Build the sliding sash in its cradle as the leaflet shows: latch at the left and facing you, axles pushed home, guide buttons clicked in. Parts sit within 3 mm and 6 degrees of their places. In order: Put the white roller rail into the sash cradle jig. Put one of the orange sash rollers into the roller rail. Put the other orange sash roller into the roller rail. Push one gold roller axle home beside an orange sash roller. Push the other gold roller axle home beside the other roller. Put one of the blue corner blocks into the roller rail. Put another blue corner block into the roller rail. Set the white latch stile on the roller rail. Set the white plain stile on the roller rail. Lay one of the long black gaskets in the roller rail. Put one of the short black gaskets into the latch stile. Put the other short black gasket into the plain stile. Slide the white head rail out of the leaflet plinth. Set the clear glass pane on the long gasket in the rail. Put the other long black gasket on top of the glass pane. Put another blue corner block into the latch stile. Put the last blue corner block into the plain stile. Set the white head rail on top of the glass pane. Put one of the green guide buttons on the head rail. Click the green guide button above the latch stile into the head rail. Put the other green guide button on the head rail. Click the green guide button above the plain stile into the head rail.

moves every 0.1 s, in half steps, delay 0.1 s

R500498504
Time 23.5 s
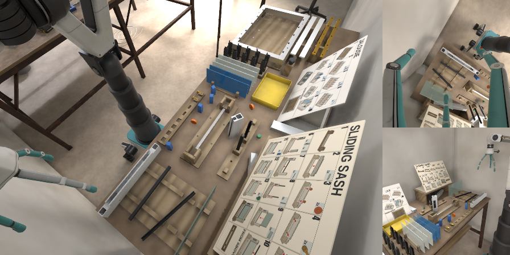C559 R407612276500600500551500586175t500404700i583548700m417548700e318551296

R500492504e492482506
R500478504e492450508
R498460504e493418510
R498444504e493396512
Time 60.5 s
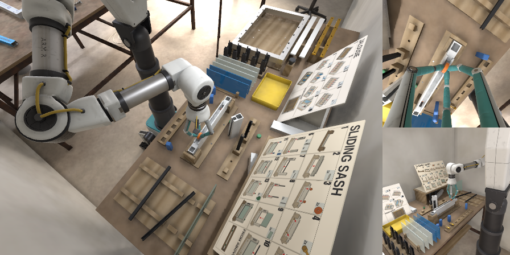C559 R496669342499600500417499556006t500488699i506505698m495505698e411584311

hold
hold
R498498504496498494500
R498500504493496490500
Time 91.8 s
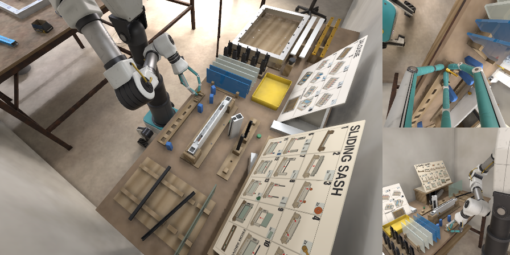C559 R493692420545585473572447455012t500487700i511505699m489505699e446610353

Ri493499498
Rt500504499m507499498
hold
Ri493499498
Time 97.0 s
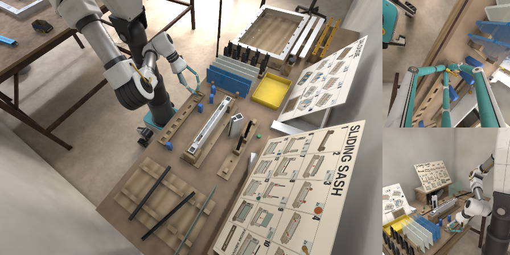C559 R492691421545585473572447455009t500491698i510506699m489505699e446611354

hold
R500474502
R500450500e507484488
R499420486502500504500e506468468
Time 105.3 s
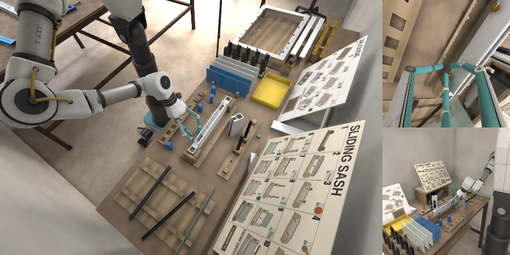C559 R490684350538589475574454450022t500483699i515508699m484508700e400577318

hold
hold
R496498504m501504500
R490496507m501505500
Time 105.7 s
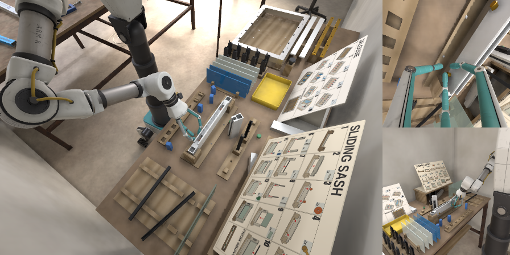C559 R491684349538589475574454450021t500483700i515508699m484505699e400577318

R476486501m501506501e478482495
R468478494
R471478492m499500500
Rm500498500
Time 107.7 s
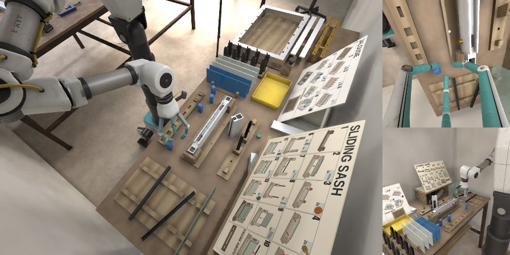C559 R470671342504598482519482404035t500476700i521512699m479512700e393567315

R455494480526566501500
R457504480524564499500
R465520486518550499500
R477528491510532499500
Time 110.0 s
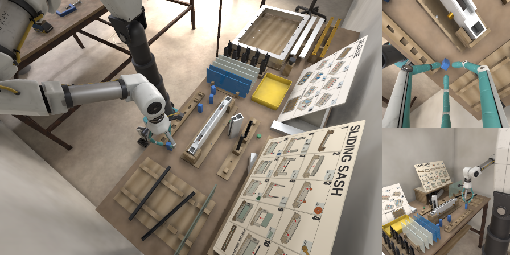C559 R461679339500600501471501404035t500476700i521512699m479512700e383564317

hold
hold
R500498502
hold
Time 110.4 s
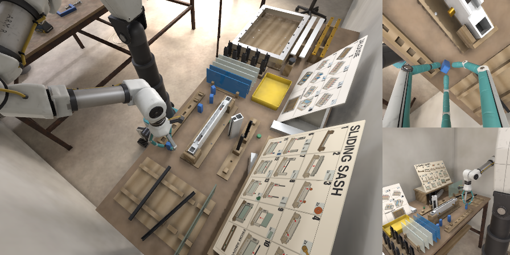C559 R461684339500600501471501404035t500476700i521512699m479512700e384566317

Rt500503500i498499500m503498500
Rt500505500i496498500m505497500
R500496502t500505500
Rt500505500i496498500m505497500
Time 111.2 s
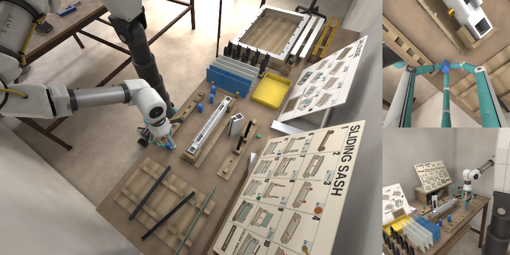C559 R461683339500600501471501404022t500483700i516509700m485509700e384566317

hold
Rm510494496
R500494502t500507498i491495497
R500476502i490495497e494480496
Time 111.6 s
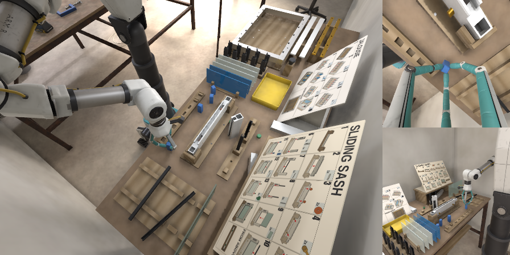C559 R461683339500600501471501404020t500484699i516509699m486508699e384566317

R502452502500498500500e488472497
R512428499500484500500m510494497
R526414495500466500500i489495497
R539422488500448500500t500508497i489494496m511494496
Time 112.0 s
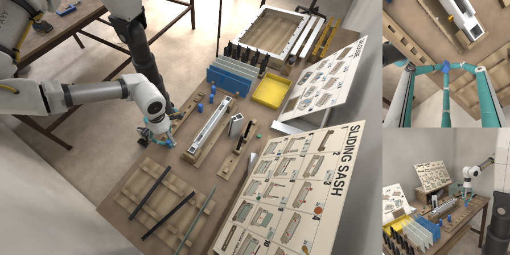C559 R462675338501600501476501403020t500484699i515509699m486508699e383562316

R547436485500436500500
R553452483500432500500
R553458483500430502500
R553460483500430502500
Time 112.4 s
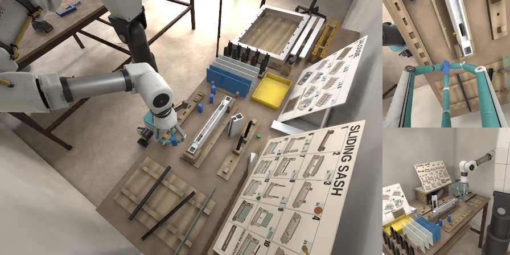C559 R471664335500600501518501402020t500484698i515509699m486508699e388559315

R553460485500428502500
R553462483500428500500e538484492
R553464483500428500500
R555468483500430500500
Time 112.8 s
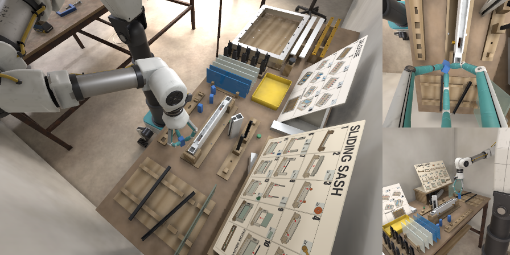C559 R479659332499600501553501415020t500484698i515509699m486508699e393558314

R551478485500432500500
R539504490500448500500
R524526493500464500500
R510530497t500507498i488495496
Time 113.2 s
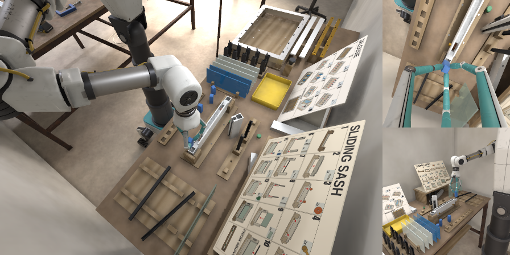C559 R488657329499600501580502440020t500484698i515509699m486508699e401557313

R504516500
hold
hold
hold
Ri488494496m512494496
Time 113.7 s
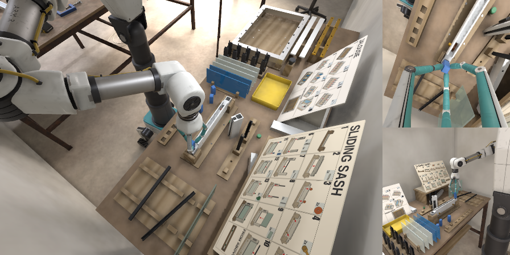C559 R489660328499600501583502444020t500484698i515509699m486508699e404559313

hold
Ri487493495
Rm512493495
Rt500508498m513493495
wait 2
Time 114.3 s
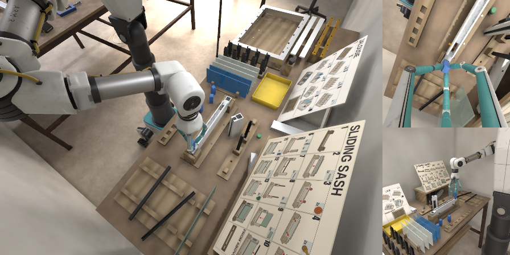C559 R489660328499600501583502444020t500484699i515509699m486508699e404559313

R500506502500504500500
R500516500500508500500
R500526500500508500500
R498530500
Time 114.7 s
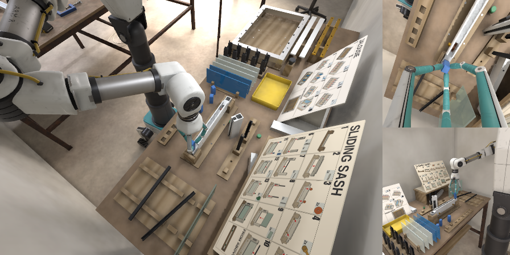C559 R489661328499600501582502442020t500484699i515509699m486508699e404560313

R496534502
R494536504
R496526504
hold
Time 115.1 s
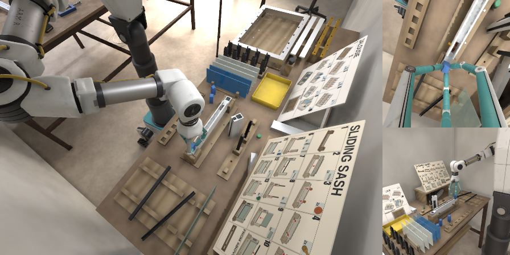C559 R488668328499600502581502441020t500484699i515509699m486508699e405563314

hold
hold
Rt500504499i493497498m507497498
Rt500499500i500500501m500500501
Ri501500500m499500500
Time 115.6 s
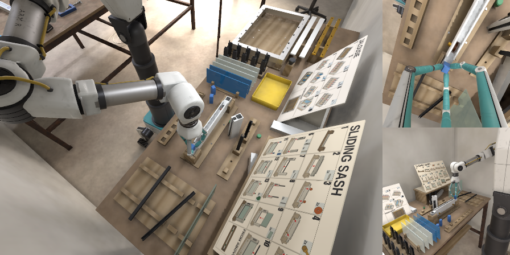C559 R488669328499600501581502441021t500484699i515509699m486508699e405563314

Rt500498500i501501500m499501500
Rt500498500i502501499m499501499
Rt500497500i502501500m498502500
Ri502501500
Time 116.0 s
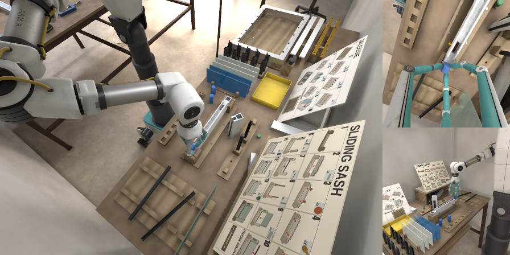C559 R488669328499600501581502441026t500481699i518510699m484509699e405563314

Rt500498500m497502500
Rt500498500
Rm498501500
Ri501500500
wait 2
R498474502
R500450508e494478496
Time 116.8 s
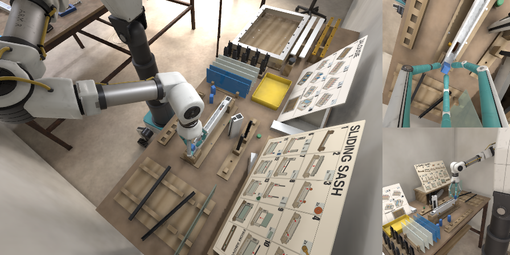C559 R488669328499600501581502441032t500478699i519511699m481511699e405563314

R510432534500496500500e502474496
R520432565498490500500e520478497
R530452599498482500500
R537474618498478500500
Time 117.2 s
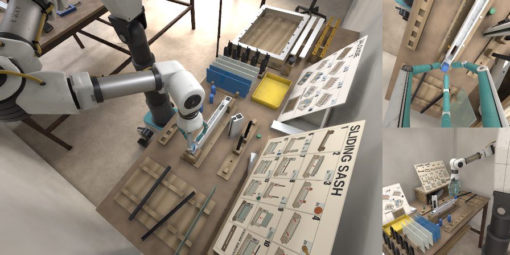C559 R490659334499600501582501443032t500478699i519511699m481511699e407559313

R539492630500478500500
R543498632500478500500
R541498632500478500500e587518517
R541498632500476498500
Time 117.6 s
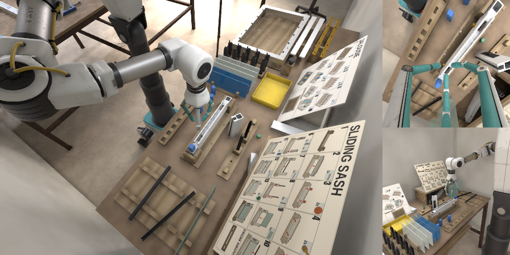C559 R496657353499600500588501453032t500478699i519511699m481511699e417562315

R541496632500476498500
R542498634500476500500
R542498634500478500500
R541500632500478498500e599522549
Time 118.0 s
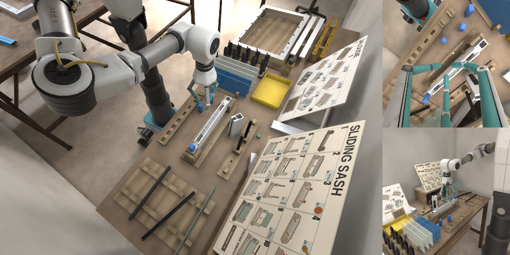C559 R504657375499600500594501466032t500478699i519511699m481511699e435566320

R539510626500478498500e593522553
R537526616500478498500
R527556591500484500500
R517580561500490500500
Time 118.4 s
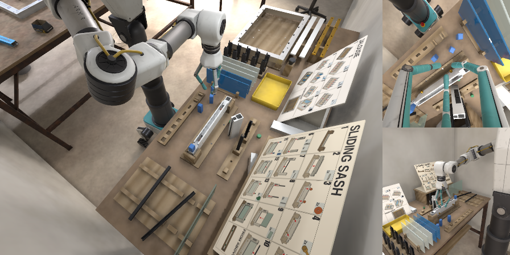C559 R511659397500600499598500479032t500478699i519511699m481511699e452570330

R508582532
R503568514502498498500
R500540504
R498518502
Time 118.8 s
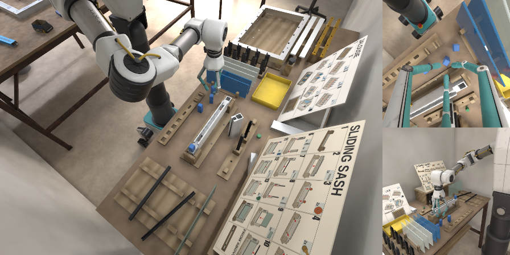C559 R513673405499600500599501484032t500478699i519511699m481511699e457580337

hold
hold
hold
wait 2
R500516506
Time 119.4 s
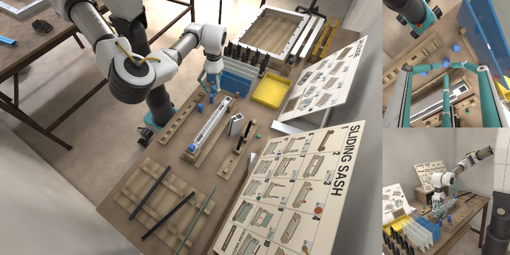C559 R513675405500600500599500484032t500478699i519511699m481511699e456580337

R500532508498498500500e502512508
R498546508e503518512
R500544506e501518510
R500530504
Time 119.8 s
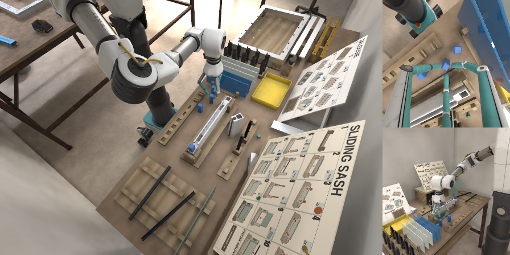C559 R514681405500600499599500485032t500478699i519511699m481511699e457583339

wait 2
R500500502
hold
Rt500501500i499499500m502499500
Rt500503500i497498500m504498500
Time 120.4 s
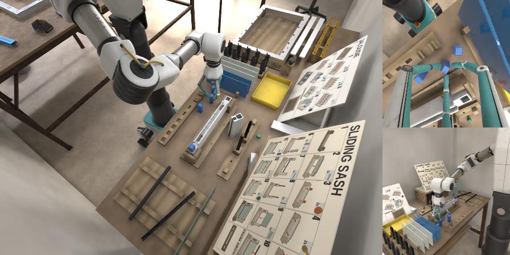C559 R514683405500600499599500485031t500478699i519511699m481511699e457584339

hold
Rt500503500i497499500m504498500
Rt500503500i497499500m503498500
Rt500503500i497499500
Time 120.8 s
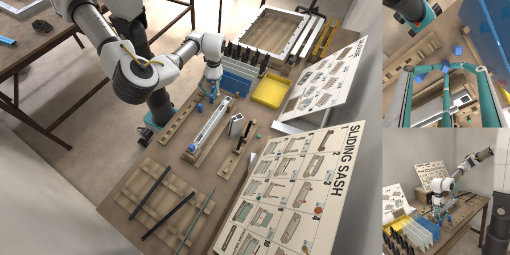C559 R514683405500600499599500485024t500481699i517509699m485509699e457584339

Rt500499500i501501500m499500500
Rt500502499i496498498m505497498
Rt500507498i490494497m511494496
Rt500511497i486492496m515492495
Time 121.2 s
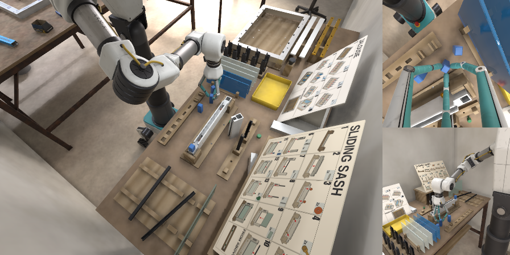C559 R514683405500600499599500485023t500482699i516509699m486508699e457584339

Ri487493496m513492495
Rt500509497
Ri487493495
hold
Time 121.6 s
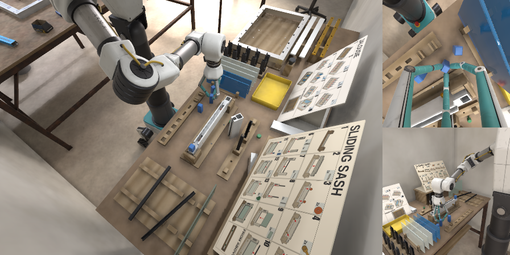C559 R514683405500600499599500485020t500483698i515508699m487508699e457584339

hold
R500476502
R502448502500502500500
R510416495500506500500
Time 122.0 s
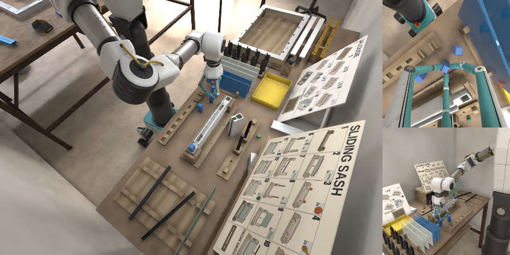C559 R514682405500600499599500485020t500483698i515508699m487507699e457584339

R519400489500514500500e505448478
R543396474500528500500e511444481
R562404462500540500500e513448487
R577418450500552502500e518456495
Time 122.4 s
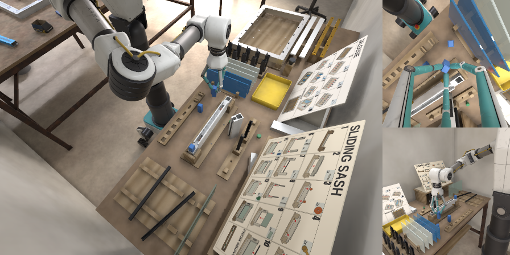C559 R518666402501600500597499474020t500483698i515508699m487507699e458576336

R581434447500554502500
R564474458498544502500
R541514476498528500500
R518526491
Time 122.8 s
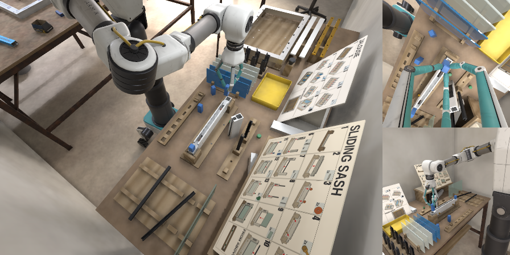C559 R531658393499600500584501446020t500483698i515508699m487507699e462571337

R506518498
hold
hold
hold
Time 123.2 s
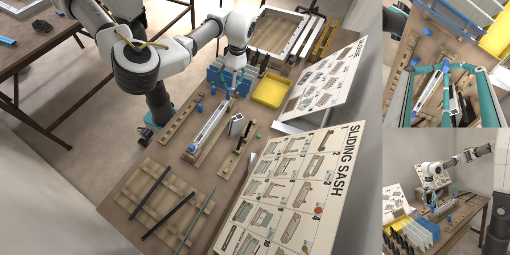C559 R532660393500600499583500445020t500483698i515508699m487507699e462572337

hold
Ri487493495m513494495
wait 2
R500506502500502500500
R500516502
